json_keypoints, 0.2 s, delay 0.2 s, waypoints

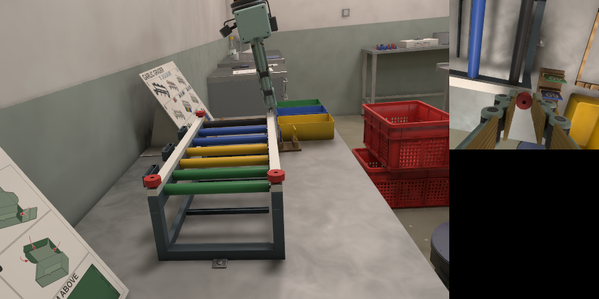R 898 321 179, -16 -1 -99, 5 -100 0, 26. Base. Camera 903 1300 372, 13 -94 -32, -99 -10 -9
{"arm": {"points": [917.9, 322.0, 297.2, 896.9, 344.1, 178.9, 899.3, 298.0, 178.9]}, "base": [0.0, 0.0, 0.000]}

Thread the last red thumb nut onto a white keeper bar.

{"arm": {"points": [918.5, 321.6, 289.2, 897.7, 331.1, 171.0, 898.7, 311.1, 170.9]}, "base": [0.4, 0.0, 0.000]}
